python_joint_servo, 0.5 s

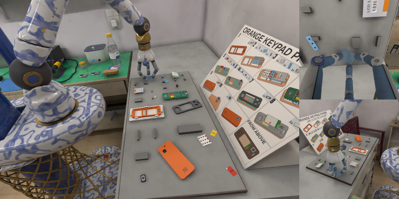R joints -25 35 3 105 -2 40 -109, 466 210 36, -1 0 -100, -74 68 1, 33, tips 0 -26 146, 20 12 146, -20 12 146. Torso joints 455. Base. Camera 373 -513 453, 8 77 -63, 97 -21 -12
arm.servo_j([-0.433, 0.608, 0.050, 1.835, -0.032, 0.706, -1.900])
arm.gripper.move(0.033)
arm.move_thumb(0.000, -0.026, 0.146)
arm.move_index(0.020, 0.012, 0.146)
arm.move_middle(-0.020, 0.012, 0.146)
torso.move(0.455)
base.move(0.000, 0.000, 0.000)

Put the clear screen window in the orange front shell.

arm.servo_j([-0.432, 0.611, 0.050, 1.841, -0.032, 0.696, -1.899])
arm.gripper.move(0.039)
arm.move_thumb(0.000, -0.028, 0.147)
arm.move_index(0.024, 0.014, 0.147)
arm.move_middle(-0.024, 0.014, 0.147)
